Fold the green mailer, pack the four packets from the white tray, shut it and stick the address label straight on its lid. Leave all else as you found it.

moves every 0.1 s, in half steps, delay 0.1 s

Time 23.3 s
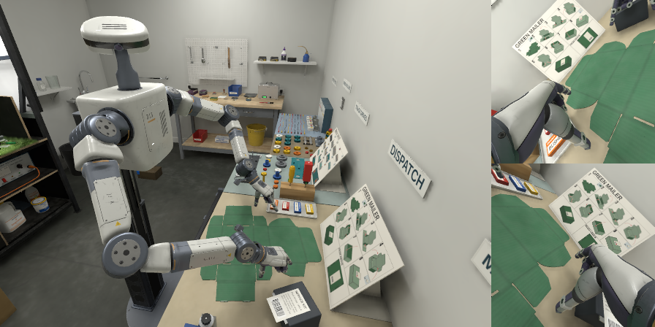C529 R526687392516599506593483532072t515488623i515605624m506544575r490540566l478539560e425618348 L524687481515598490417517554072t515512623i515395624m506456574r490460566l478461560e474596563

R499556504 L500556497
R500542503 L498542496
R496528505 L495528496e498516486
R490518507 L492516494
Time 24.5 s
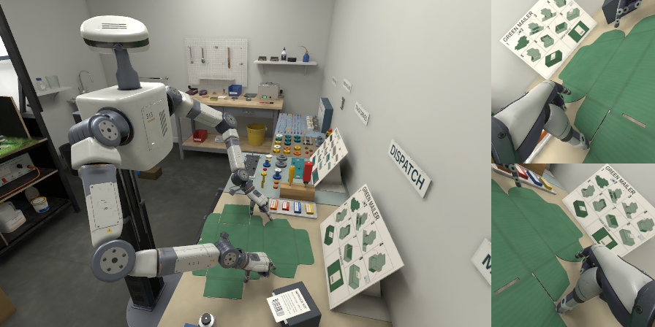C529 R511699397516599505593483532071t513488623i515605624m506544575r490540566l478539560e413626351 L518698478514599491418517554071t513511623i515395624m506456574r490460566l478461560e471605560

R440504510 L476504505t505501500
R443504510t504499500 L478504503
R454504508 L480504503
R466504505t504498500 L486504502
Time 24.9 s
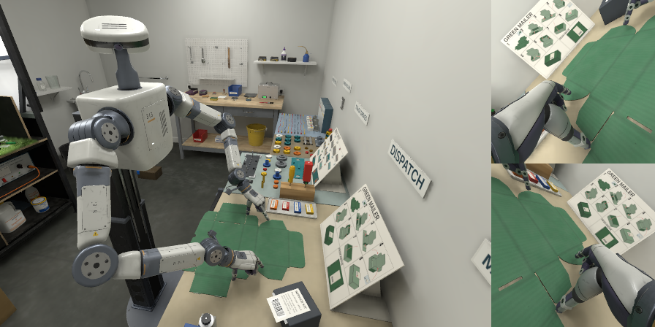C529 R500699399516599505593483532071t514488623i515605624m506544575r490540566l478539560e402627350 L514698479514599491417517554071t515512623i515395624m506456574r490460566l478461560e469606562

hold
R493502502 Lt504502499
hold
hold
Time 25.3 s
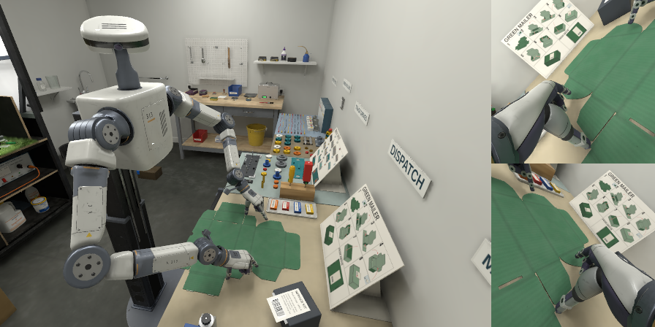C529 R496699400516599505593483532073t515487623i515605624m506544575r490540566l478539560e399627349 L512698480514599491417517554072t516512623i515395624m506456574r490460566l478461560e468606562

Rt503500500 Lt505501500
Lt505501500
hold
L497504500t504500499
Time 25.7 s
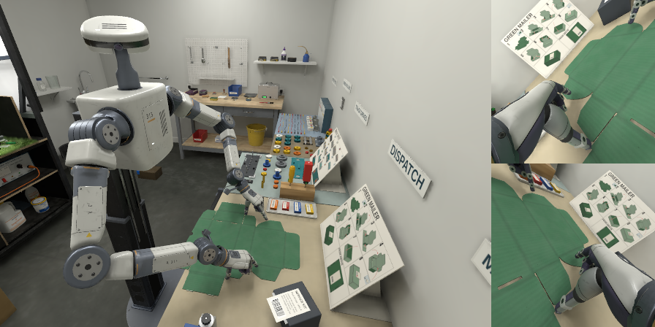C529 R495699400516599505593483532073t516487623i515605624m506544575r490540566l478539560e399627349 L512698480514599491418517554073t517513623i515395624m506456574r490460566l478461560e468606562

Rt504501500
R500502500 Lt504499499
Rt504501501 Lt501498500
R500502500t504501501 Lt503497501
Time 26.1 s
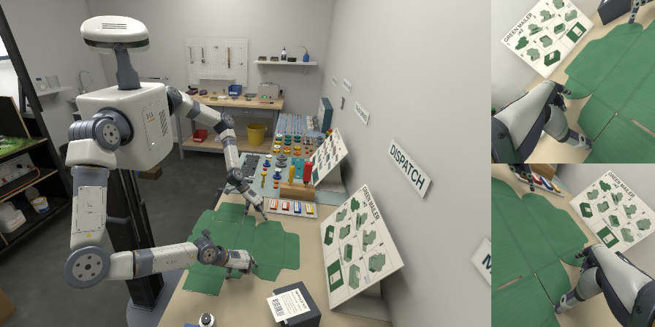C529 R495699400516599505593484532073t516487622i515605624m506544575r490540566l478539560e399627349 L512699480514599491418517554073t517513622i515395624m506456574r490460566l478461560e468606562

R500500500 L498500499t500486504i500512502
R502494501t502502500 L500492500t499484502i500517498
R502486507500496500500 L497482500500498500500i500516496
R498478526499490502500t501502500 L480474497502494501500t501490498i500513487
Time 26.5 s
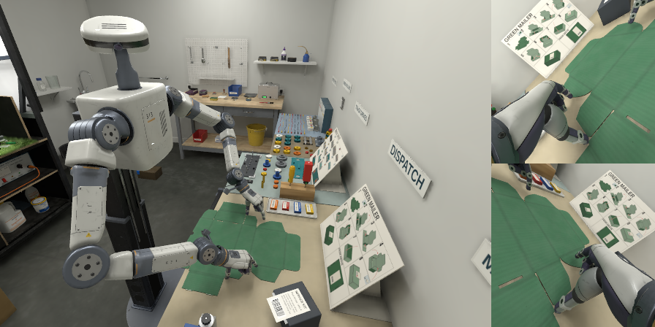C529 R495698400515599505593484533073t517487623i515605624m506544575r490540566l478539560e399627349 L512698480514599491417517554053t514501624i515410624m506456574r490460566l478461560e468606563

R490476550498482503500 L456470492504490505500t502491493i501511485e501488508
R478482579495474506500t502504501 L422478487503486510500t505486485i500504492e498500503
R471488601496468509500t505507503 L400486480503482512500t509488485i501503494e492516497
R469494614497466510500t514511505 L385496476503480512500t511492498i500503499r500500499l500500499e487532488
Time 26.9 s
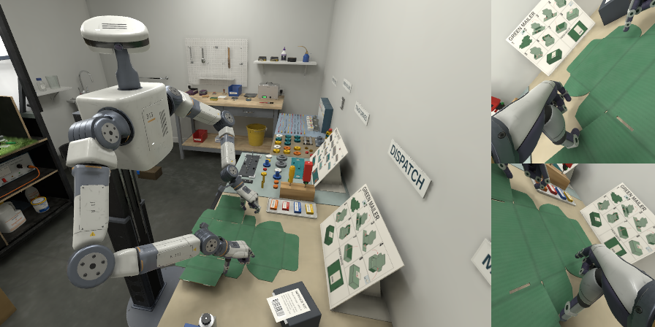C529 R491694413511599504586489549074t512486622i515605624m506544575r490540566l478539560e404626348 L499693478510599494413511547032t513486611i516421610m506456574r490460566l478461560e467605564

R468498606494466511500t507503502 L390498483506478512500t503489502i502514494m500500497r500500498l501500497e483538482
R467498603494466511500t502499500 L394498475504480508500t502480498i504520491r500500497e481546476
R468502599493466510500t500497500 L394498465502482504500t500501497i500500499m500500501r500500501l501500500e476556465
R475510584494472508500t497498500 L396498455500486497500t500509495i498488503m500500502l500500502e472564454
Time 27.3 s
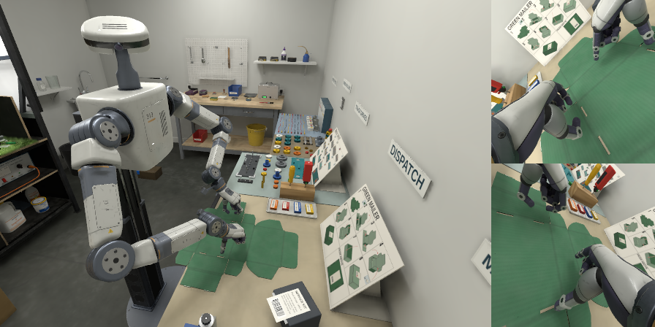C529 R485694434503600501573497568071t518488623i515605624m506544575r490540566l478539560e414629355 L477693473505600498406506535010t517471610i519437603m506456572r490460564l479461558e463614560

R480520563498478506500 L399498451499488494500t499512497e468568446
R489530534499488504500t498500500 L399500454497490490500e461568446
R496534512 L397502460495494486500e453566450
R499532502 L392508474493502480500e444558461
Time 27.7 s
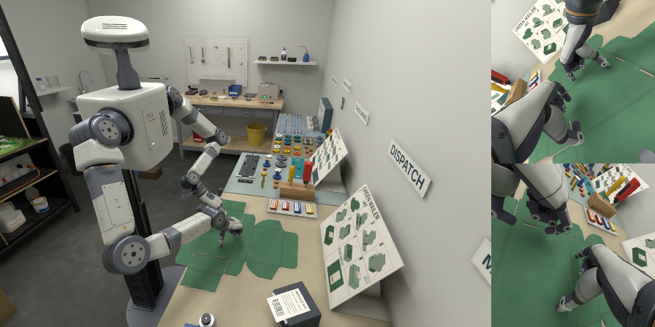C529 R482698442500600500566500575072t515487623i515605624m506544575r490540566l478539560e418631360 L460692465510599497405511528029t516483607i516423607m506456574r490460566l479461560e458624552

R497528500 L397514487492508474500e443548472
R498524499 L415526496490514470500e450536480
R497526498i501501500 L441536498490518473500
Rt501503501 L471536498493516480500
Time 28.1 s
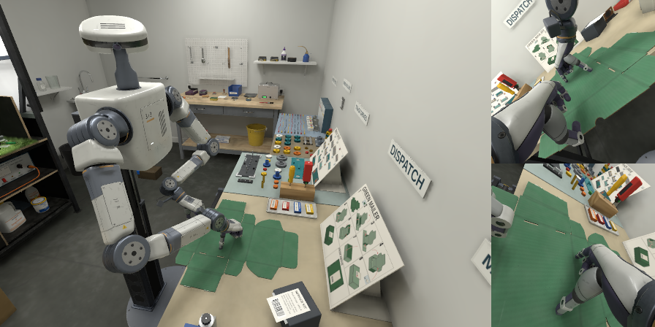C529 R482701442501600501566499575074t514485622i514605624m506544575r490540566l478539560e418631361 L442695462528596490410529533029t516483607i516422607m506456574r490460566l479461560e448634545

R498526496t502504502 L490528497494512488500
Rt502505502 L500516500496508495500
Rt502506502i502503499
Rt502507502i503503499
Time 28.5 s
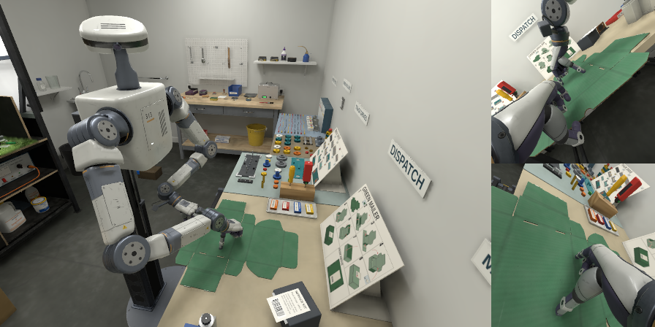C529 R482701443501600501566499575075t514485622i514604624m506544575r490540566l478539560e418632361 L439700462534593484416538538029t516483607i516422607m506456574r490460566l479461560e445636544

hold
Rt503508503i503504499
Rt503509503
Ri503504499 L506500499
Rt503510503 L507502500500498500500
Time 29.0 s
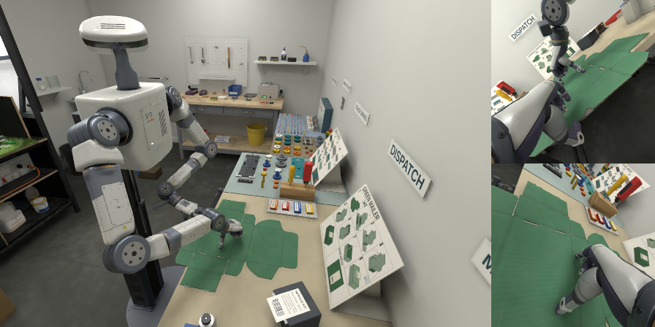C529 R482701442501600500566499575075t515485622i515605624m506544575r490540566l478539560e418632361 L439700462534593484416537539029t516483607i516422607m506456574r490460566l479461560e445636544

Ri503503499 L509502502
Rt502510503
Rt502511503 L504500501
hold
Rt502512504i502504499
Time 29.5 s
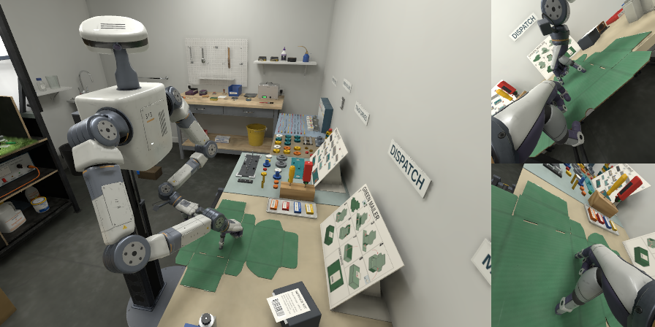C529 R482701442501600500566499575074t515486622i515605624m506544575r490540566l478539560e418631361 L440700462534593485415538538029t516483607i516422607m506456574r490460566l479461560e445636544

hold
hold
Rt502512504 L502506504498502499500
Rt503513503 L500514510498506496500
R498526499 L499524514496512492500
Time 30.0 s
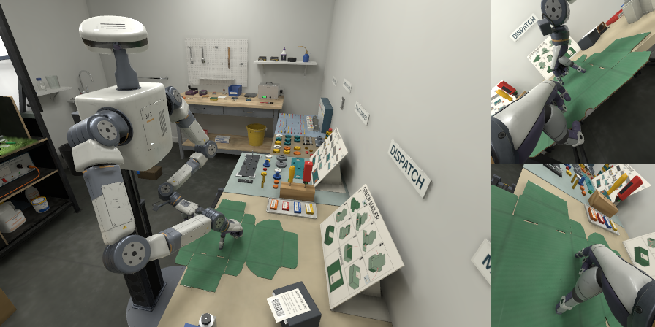C529 R482701442501600500566500575074t515487623i515606623m506544575r490540566l478539560e418631361 L440701462535592484416538538029t516483607i516422607m506456574r490460566l479461560e445636544

L502528517494516488500
Rt502512504 L517524510494518488500e516490505
L536510502494514491500e529486502
Ri502502499 L542488494495512494500e529480512
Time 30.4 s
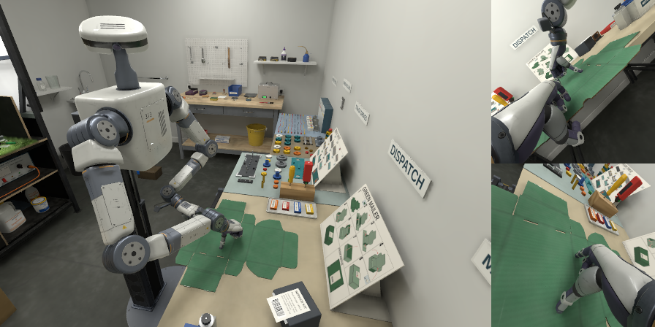C529 R482701442501600500566499575072t515488622i516607623m506544575r490540566l478539560e418631361 L441705464540589477424546545029t516483607i516422607m506456574r490460566l479461560e446635546

L536466492495512496500e516478529
Ri501501500 L526452492495518496500e518470539
R497526500 L523448492496526495500
Rt502511503 L522452491496534495500t500499499e536456539
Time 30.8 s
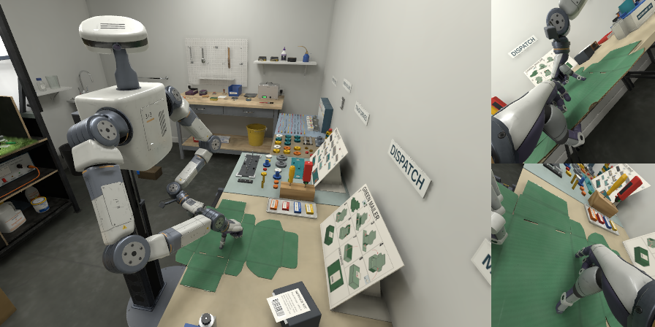C529 R482701442501600500566499575073t515488622i515607623m506544575r490540566l478539560e418631361 L446699462540587470431550552031t516485608i516422607m506456574r490460566l479461560e450631550

Rt502509503 L522460487495538496500e529454542
Rt502507502i502501499 L524466485494540495500t499498499e530454537
Rt502503501 L525472486491542496500t498497499e525456536
Rt501500501 L527476488489542494500e524458531
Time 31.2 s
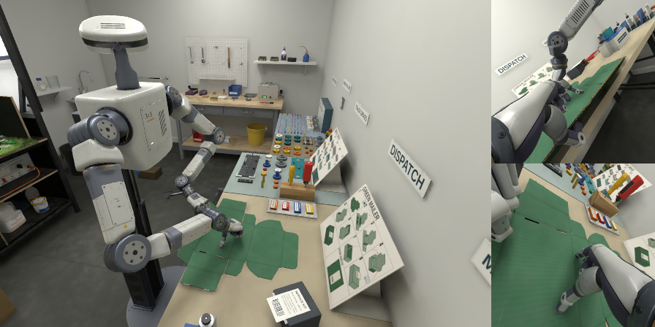C529 R482701443500600500566500575073t514487621i515606623m506544575r490540566l478539560e418631361 L449691460534584458448554566031t517485607i516422607m506456574r490460566l479461560e456622558

Rt502497500i503499500 L531480488488540493500t498497498
Ri503498501 L536482489486540495500t497497498e530460513
Ri503496502 L540488490486540495500e528464509
Ri503494503 L546494492488540496500
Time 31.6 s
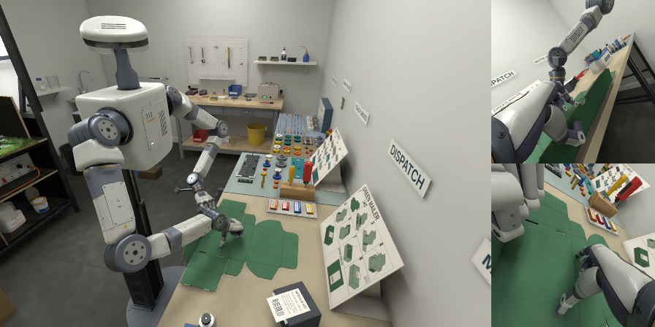C529 R483701443501600501566499575076t514483620i515605623m506544575r490540566l478539560e418632361 L453687458524579443469561572029t518483607i516422607m506456574r490460566l479461560e460615562

Ri503492503 L556504495490538497500
Ri503491503 L562516497498532499500t496498499
Ri503489503 L567530498507524500500t496499499
Ri503488503 L556534499512514501500
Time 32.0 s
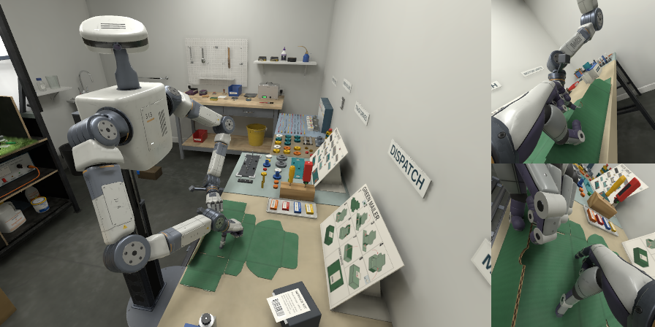C529 R483701443502600502566497575076t515483620i515604624m506544575r490540566l478539560e418632361 L462688457511576436487565575027t517481606i516422607m506456574r490460566l479461560e469608560

Ri503487503 L539528502510506503500t496501500
L515512506506502499500t494502500
L493496510497502498500t491504500
L467484518492502497500t490506500
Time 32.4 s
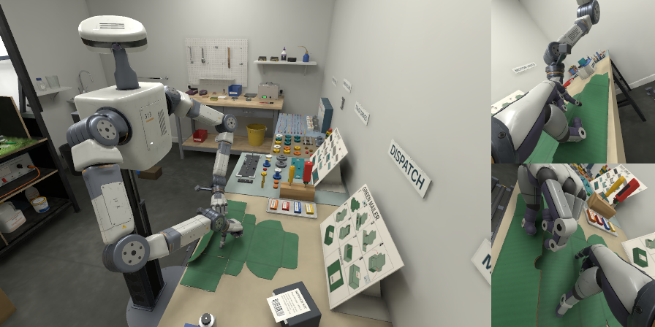C529 R483701443503600502566497575076t514483620i515603624m506544575r490540566l478539560e418632361 L465691458508580440489560579024t519479606i516422607m506456574r490460566l479461560e473605557

L441478526491502498500t492506500
L425486536494506498500t496505500e470502537
L426502549500512500500t499503500e470500537
Rt500501501 L446516562504518501500t501502500e482488531
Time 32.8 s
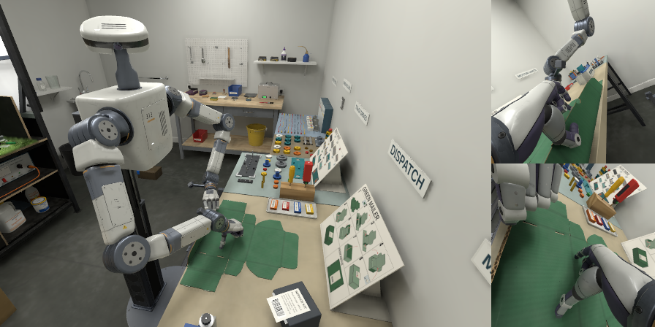C529 R483701443503600502566496575076t515482620i516603624m506544575r490540566l478539560e417632361 L453687463508577437492563577031t510485607i516422607m506456574r490460566l479461560e468605563

L469520574507518500500t504500500e498474523
Ri502489503 L496518582507516500500t505499500e511462516
L513514582509514502500t504498500e515458514
L533504565506512502500e518458509
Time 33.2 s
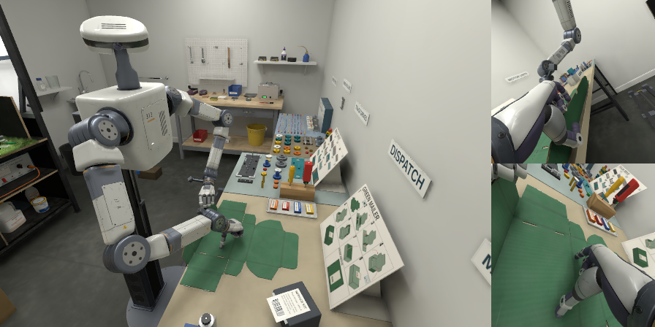C529 R483701443502600502566497575076t515482620i516603624m506544575r490540566l478539560e418632361 L447690478501580440500560580030t514485607i516422607m506456574r490460566l479461560e466601568

L553492540504508501500
Rt501502501 L568482506
L572476477
L563476453
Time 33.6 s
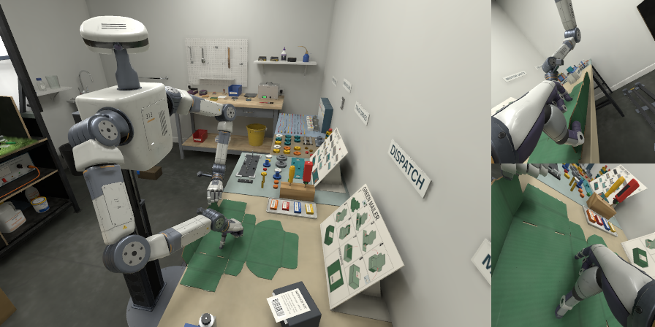C529 R483701443503600502566497575076t515482620i515602625m506544575r490540566l478539560e417632361 L457689485498582442504558582029t516484607i516422607m506456574r490460566l479461560e470593569

L549480434
L526486422
L504492418t500499499
L479502422
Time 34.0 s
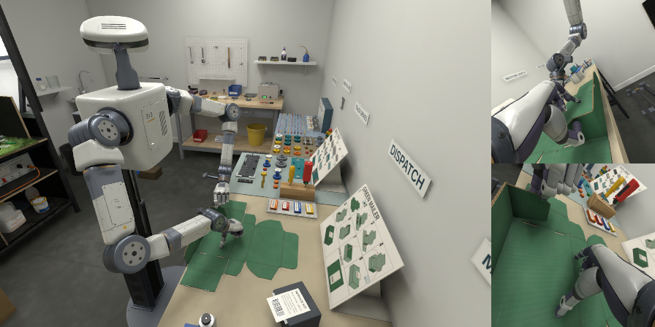C529 R483701443502600502566497575076t515482620i515602625m506544575r490540566l478539560e417632361 L465685472498582443504557582030t516484607i516422607m506456574r490460566l479461560e476591563

L459510429t500499499
L448516449
L448516466
Rt500502500
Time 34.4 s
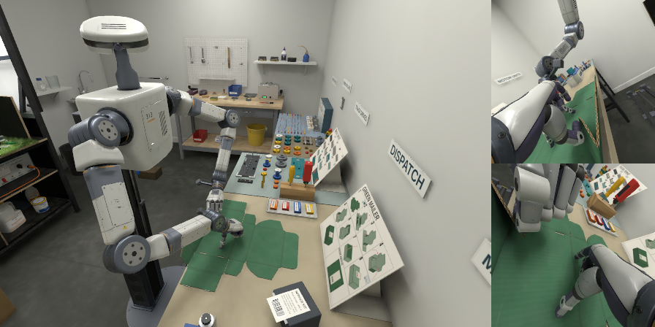C529 R483701443502600502566497575076t515482620i515603624m506544575r490540566l478539560e418632361 L457687460498582443504557582029t516483606i516422607m506456574r490460566l479461560e476599558

L506498502t500501500
L541476516502500501500
L562454524504500501500
Rt500501501 L559446522504500501500
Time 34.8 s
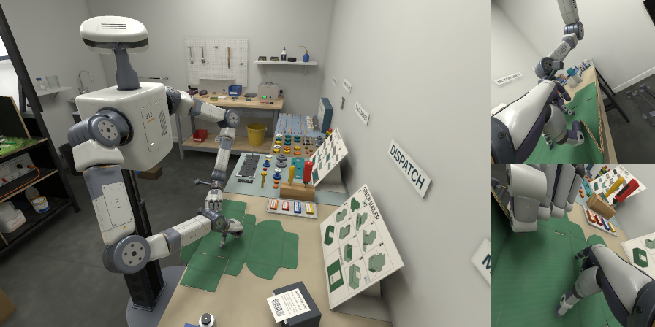C529 R483701443503600503566496575076t515483619i515603624m506544575r490540566l478539560e417632361 L459684460498582443504557582029t516483607i516422607m506456574r490460566l479461560e475599559

L545450516506500499500
L524466508
hold
L504498501
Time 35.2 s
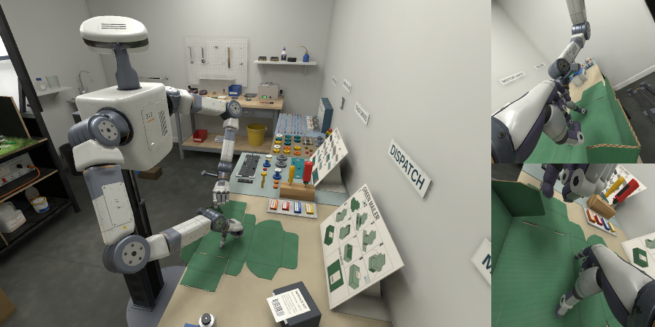C529 R483701443503600502566496575076t514482620i515603624m506544575r490540566l478539560e417632361 L466676463498584446504554584029t516483607i516422607m506456574r490460566l479461560e478588562

hold
hold
hold
hold
